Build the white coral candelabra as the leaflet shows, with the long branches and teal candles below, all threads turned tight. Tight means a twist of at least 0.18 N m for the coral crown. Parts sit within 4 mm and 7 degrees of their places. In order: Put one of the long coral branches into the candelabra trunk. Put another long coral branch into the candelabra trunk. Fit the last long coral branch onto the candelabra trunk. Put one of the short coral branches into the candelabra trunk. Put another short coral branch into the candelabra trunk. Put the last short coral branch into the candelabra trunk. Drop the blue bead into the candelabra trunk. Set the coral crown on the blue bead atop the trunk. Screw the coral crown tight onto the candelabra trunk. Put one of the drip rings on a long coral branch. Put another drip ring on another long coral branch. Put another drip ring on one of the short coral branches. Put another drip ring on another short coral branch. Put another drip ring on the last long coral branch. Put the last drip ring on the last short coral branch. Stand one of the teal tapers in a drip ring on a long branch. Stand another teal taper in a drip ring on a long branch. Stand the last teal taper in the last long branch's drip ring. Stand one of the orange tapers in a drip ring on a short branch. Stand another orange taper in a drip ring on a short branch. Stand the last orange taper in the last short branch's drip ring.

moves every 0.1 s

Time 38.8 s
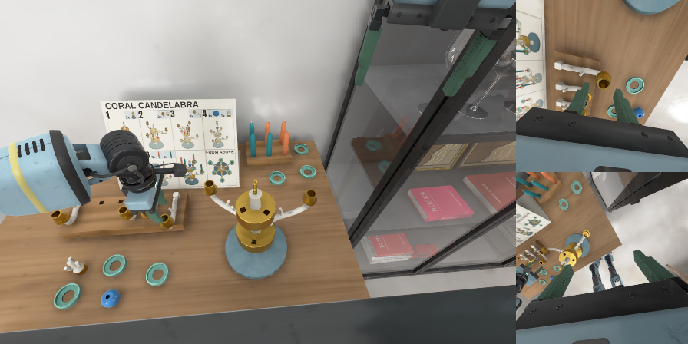C549 R552542330500600500597500475110e614509287 L438631332500600503506503400043e381560280

hold
hold
hold
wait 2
L501507500
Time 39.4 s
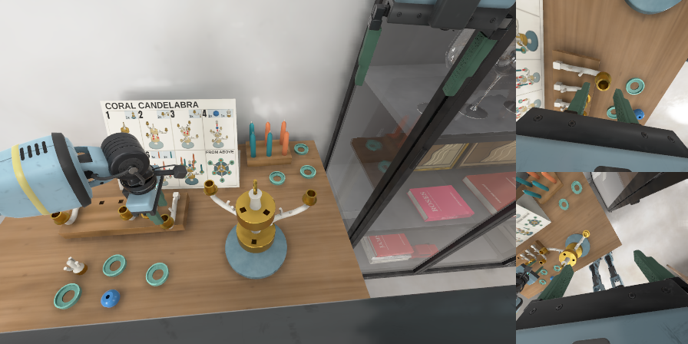C549 R552541330500600500597500475110e614508287 L438631332500600503507503400043e381561280

L501514500
L500519499
L500519499
L500516499
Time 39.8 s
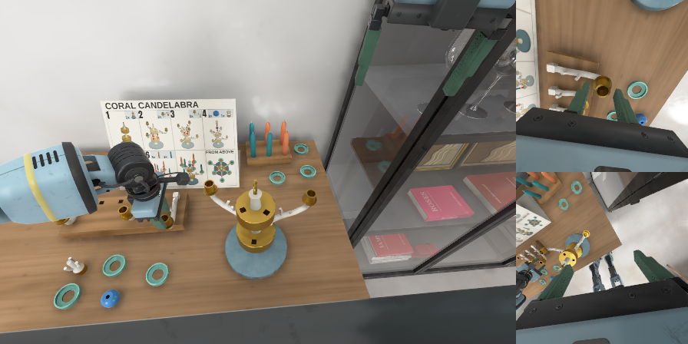C549 R552542330500600500597500475110e614508287 L438638332500600503507503400043e383564280

L500512499501500499500
hold
L500502500500500500500
hold
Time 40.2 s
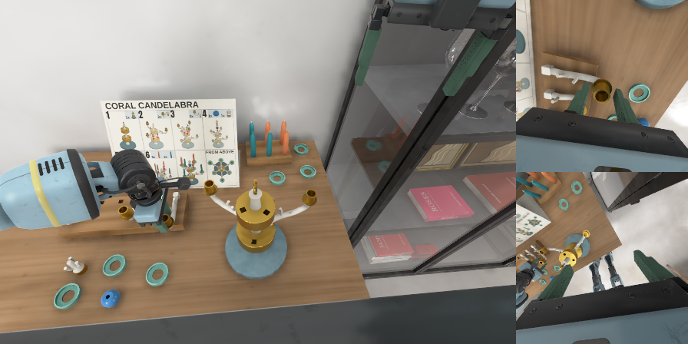C549 R552541330500600501597500475110e614508287 L438641332500600503507503400043e383566279

hold
L500500500500500500460
L500500500500500500460
L500500500500500500460
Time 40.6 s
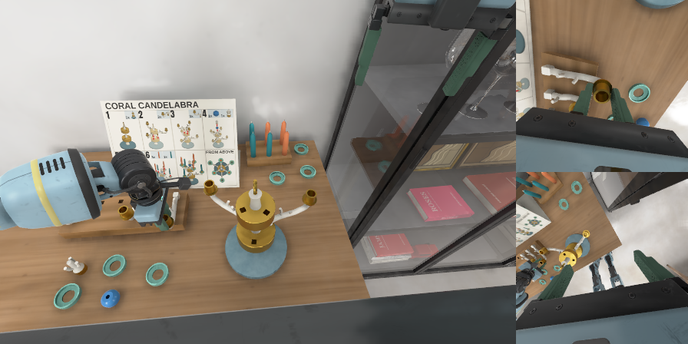C549 R552541330500600500597500475110e614508287 L438642332500600503507503400027e383566280

hold
L500498500
L500491500
L500483500
